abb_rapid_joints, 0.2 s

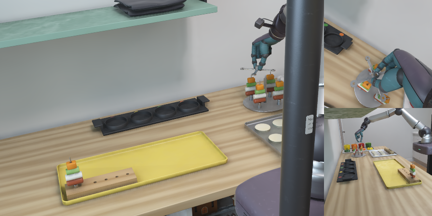R joints 44 50 32 59 3 46 -29, 693 -221 993, -1 18 -98, 100 5 0, 5, tips 15 32 124, 16 61 126, 7 44 65, -10 41 58, -21 40 53. Torso joints 636. Base. Camera -553 526 1498, 87 -26 -41, -32 -94 -9
MoveAbsJ [43.7,49.9,31.6,59.4,3.1,46.2,-29.2], vmax, fine, tool0;
g_MoveTo 5.3;
Set_thumb [15.2,32.1,124.2];
Set_index [15.8,60.8,125.7];
Set_middle [6.7,44.1,65.3];
Set_ring [-9.9,41.4,58.4];
Set_little [-21.5,40.4,53.0];
Set_torso [636.4];
Set_base [0.0,0.0,0.0];

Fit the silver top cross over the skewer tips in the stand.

MoveAbsJ [41.6,53.7,26.4,53.2,2.0,44.0,-22.4], vmax, fine, tool0;
g_MoveTo 0.0;
Set_thumb [15.3,39.4,122.5];
Set_index [16.7,53.8,123.7];
Set_middle [6.6,44.1,65.1];
Set_ring [-10.0,41.6,58.2];
Set_little [-21.1,40.4,52.9];
Set_base [-0.1,0.0,0.0];
